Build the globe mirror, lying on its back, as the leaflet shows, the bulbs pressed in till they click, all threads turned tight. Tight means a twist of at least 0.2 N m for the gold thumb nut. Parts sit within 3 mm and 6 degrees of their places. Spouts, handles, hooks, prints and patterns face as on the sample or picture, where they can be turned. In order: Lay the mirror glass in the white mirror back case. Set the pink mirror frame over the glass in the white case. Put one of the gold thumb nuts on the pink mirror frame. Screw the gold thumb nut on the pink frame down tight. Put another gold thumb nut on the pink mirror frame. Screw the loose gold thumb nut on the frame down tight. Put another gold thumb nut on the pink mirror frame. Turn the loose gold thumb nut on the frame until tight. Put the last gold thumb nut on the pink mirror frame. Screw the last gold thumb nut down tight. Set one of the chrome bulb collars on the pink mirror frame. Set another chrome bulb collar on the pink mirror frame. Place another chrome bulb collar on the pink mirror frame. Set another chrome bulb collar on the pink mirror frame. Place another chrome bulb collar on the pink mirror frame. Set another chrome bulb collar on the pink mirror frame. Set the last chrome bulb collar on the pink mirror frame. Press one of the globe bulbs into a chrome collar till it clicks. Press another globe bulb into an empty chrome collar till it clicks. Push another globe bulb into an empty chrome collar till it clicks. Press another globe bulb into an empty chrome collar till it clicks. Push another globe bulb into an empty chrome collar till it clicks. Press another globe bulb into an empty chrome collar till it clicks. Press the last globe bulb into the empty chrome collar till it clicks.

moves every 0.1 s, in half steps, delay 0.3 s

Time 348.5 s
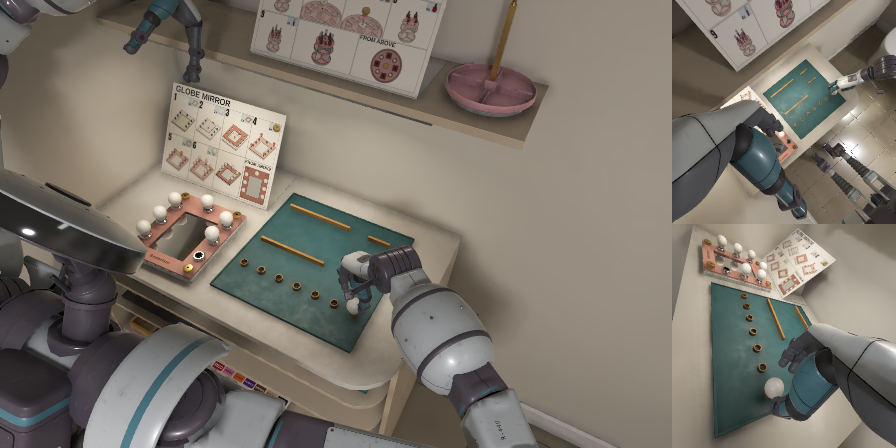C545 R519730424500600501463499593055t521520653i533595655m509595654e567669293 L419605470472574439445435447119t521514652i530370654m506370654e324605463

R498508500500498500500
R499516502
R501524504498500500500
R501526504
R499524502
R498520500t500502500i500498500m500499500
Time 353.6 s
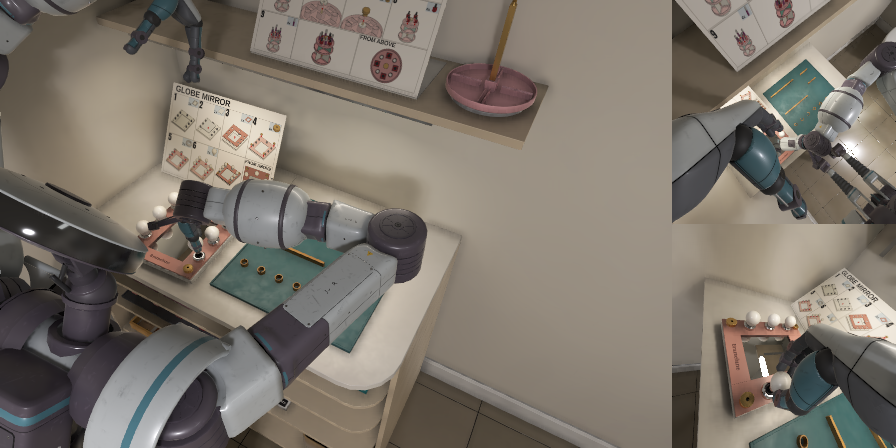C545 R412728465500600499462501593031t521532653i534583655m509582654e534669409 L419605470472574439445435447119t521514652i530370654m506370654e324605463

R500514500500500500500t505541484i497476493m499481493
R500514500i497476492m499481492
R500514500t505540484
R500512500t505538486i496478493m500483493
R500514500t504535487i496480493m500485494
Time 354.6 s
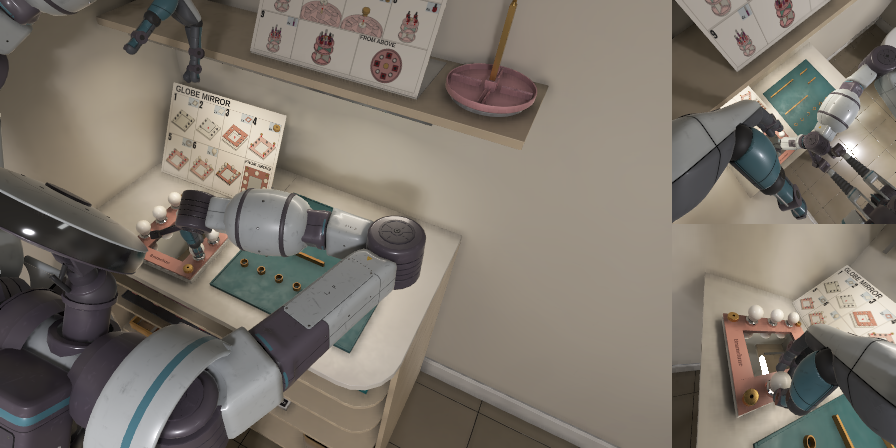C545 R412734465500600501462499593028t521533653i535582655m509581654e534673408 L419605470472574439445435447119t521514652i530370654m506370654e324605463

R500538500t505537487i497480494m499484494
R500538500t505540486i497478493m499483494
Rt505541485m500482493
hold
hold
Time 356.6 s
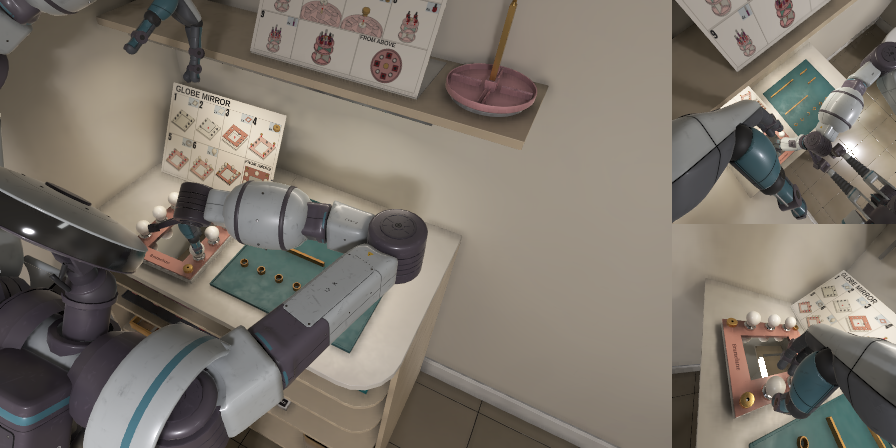C545 R412727465500600501462499592044t521526653i534590655m509589654e534669408 L419605470472574439445435447119t521514652i530370654m506370654e324605463

R419452484t500489500i500511500m500511500
R417456482t500488500i500511500m500511500
R421462481t500489500i500510500m500511500
R430464485t500489500i500510500m500511500
R441474486t500489500i500511500m500511500e444474531
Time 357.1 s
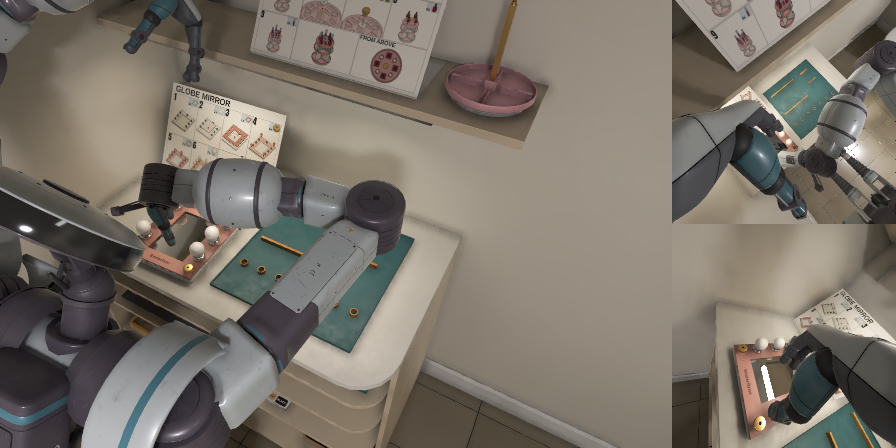C545 R396712462500600501462500592076t521510653i534606655m509606654e523658417 L419605470472574439445435447119t521514652i530370654m506370654e324604463

R456484489t500489500i500510500m500511500 Le502504500
R469488492t501489499i500507500m500511500
R483490498i500506499
Ri500505499
hold
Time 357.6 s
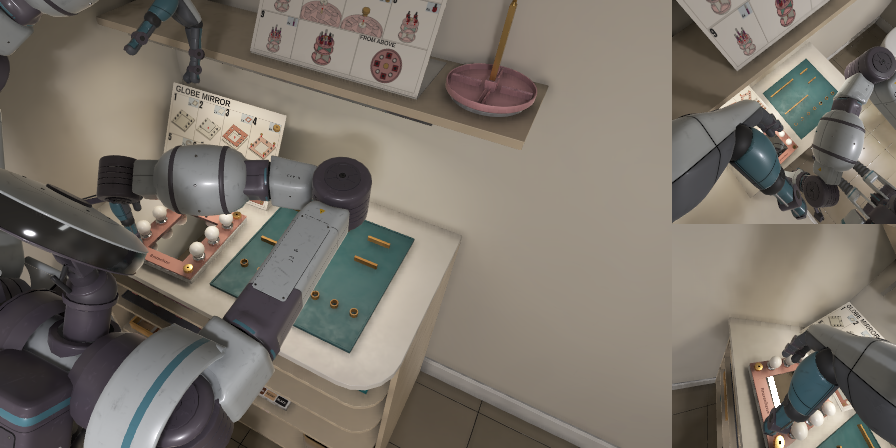C545 R380705458500600501462500592112t521491653i534624655m509624654e507652427 L419605470472574439445435447119t521514652i530370654m506370654e324606463

hold
hold
hold
hold
hold
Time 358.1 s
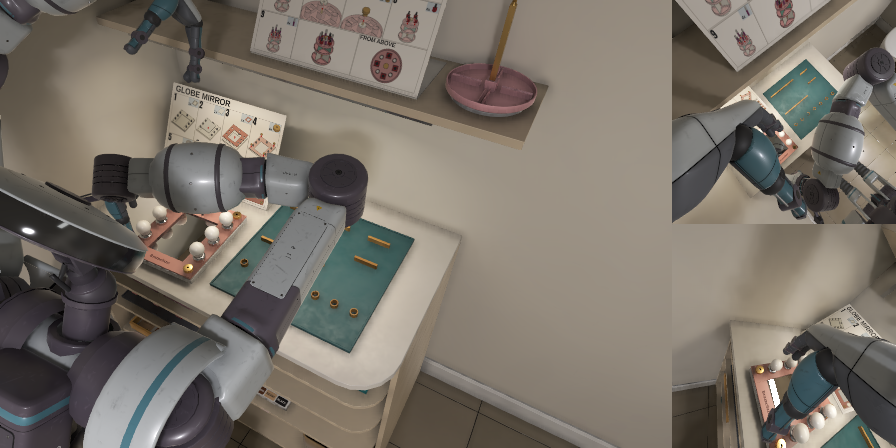C545 R378705458500600500462500592119t522487652i534630654m509630654e505651428 L419605470472574439445435447119t521514652i530370654m506370654e324605463

hold
hold
hold
hold
hold
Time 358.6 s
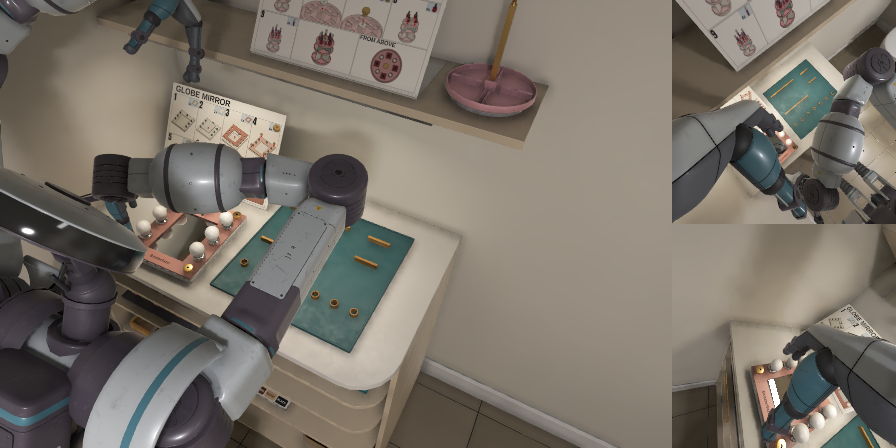C545 R378705458500600501462499592119t522487652i534630654m509630654e505651428 L419605470472574439445435447119t521514652i530370654m506370654e324605463

hold
hold
hold
hold
hold
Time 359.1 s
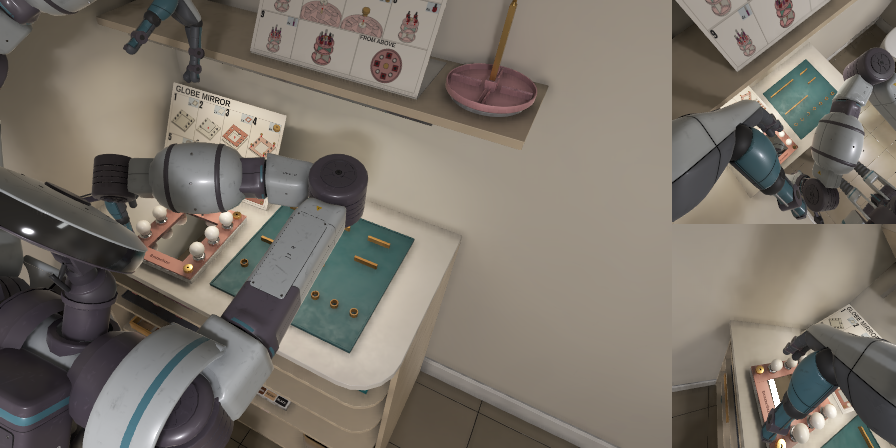C545 R378705458500600501462499592119t522487652i534630654m509630654e505651428 L419605470472574439445435447119t521514652i530370654m506370654e324605463

done
